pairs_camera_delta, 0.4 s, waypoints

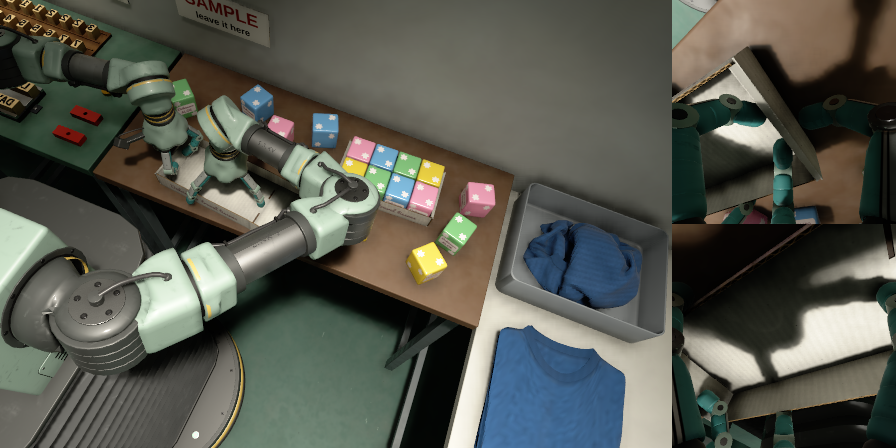R -245 -91 1008, -20 38 91, 4 93 -37, 142, tips 0 -86 144, 75 44 143, -75 44 143. L -366 -150 1020, -11 44 89, -89 -44 11, 31, tips 0 22 129, 21 -13 132, -20 -13 132. Base. Camera 907, 9 -44 -90

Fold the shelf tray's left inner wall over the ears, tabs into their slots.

R: position x=-1 y=+4 z=+7 rotation rx=+0.5 ry=-2.0 rz=+0.7 grip=-1 thumb thumb_x=+0 thumb_y=+4 thumb_z=+1 index index_x=-11 index_y=-8 index_z=+5 middle middle_x=+3 middle_y=-2 middle_z=+1 | L: position x=-11 y=+7 z=-2 rotation rx=-9.0 ry=-10.4 rz=-2.1 grip=+22 thumb thumb_x=+0 thumb_y=+10 thumb_z=+4 index index_x=+9 index_y=-4 index_z=+1 middle middle_x=-13 middle_y=-6 middle_z=+2 | base forward=+0 left=+0 turn_left=+0.1
